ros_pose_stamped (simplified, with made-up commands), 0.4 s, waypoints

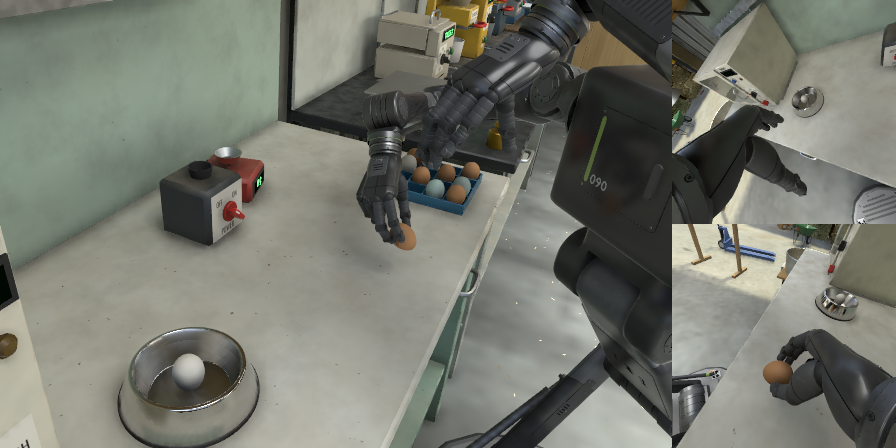R 318 -208 98, -29 29 -91, 73 69 -2, 34, tips 15 21 125, 24 70 125, 6 71 126, -10 40 60, -21 40 55. L 378 24 362, 0 0 -100, -100 0 0, 96, tips 15 12 123, 21 -106 124, 4 -106 125, -13 -107 122, -28 -104 102. Camera 760 549 613, -33 -79 -51, -94 34 8
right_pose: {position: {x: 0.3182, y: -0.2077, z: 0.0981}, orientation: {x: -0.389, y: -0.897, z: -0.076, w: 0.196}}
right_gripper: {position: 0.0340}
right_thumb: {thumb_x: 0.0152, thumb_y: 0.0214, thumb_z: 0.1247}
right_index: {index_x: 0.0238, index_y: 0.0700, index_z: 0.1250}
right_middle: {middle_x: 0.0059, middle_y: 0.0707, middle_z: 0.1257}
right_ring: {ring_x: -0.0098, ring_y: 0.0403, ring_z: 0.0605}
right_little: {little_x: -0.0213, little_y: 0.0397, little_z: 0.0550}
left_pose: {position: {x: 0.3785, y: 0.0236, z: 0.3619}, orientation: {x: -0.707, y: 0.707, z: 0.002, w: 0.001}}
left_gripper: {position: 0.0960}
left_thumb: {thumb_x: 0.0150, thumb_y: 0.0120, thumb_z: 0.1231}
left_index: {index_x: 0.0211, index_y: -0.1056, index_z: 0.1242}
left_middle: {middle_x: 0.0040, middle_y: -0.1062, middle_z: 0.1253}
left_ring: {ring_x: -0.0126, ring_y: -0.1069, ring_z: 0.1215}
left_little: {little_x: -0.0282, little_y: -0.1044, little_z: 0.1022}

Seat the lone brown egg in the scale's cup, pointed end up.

right_pose: {position: {x: 0.3701, y: -0.2974, z: 0.1199}, orientation: {x: -0.430, y: -0.900, z: -0.005, w: 0.071}}
right_gripper: {position: 0.0190}
right_thumb: {thumb_x: 0.0153, thumb_y: 0.0288, thumb_z: 0.1236}
right_index: {index_x: 0.0235, index_y: 0.0674, index_z: 0.1245}
right_middle: {middle_x: 0.0059, middle_y: 0.0655, middle_z: 0.1243}
right_ring: {ring_x: -0.0098, ring_y: 0.0404, ring_z: 0.0581}
right_little: {little_x: -0.0214, little_y: 0.0410, little_z: 0.0527}
left_pose: {position: {x: 0.3787, y: 0.0231, z: 0.3619}, orientation: {x: -0.707, y: 0.707, z: 0.002, w: 0.001}}
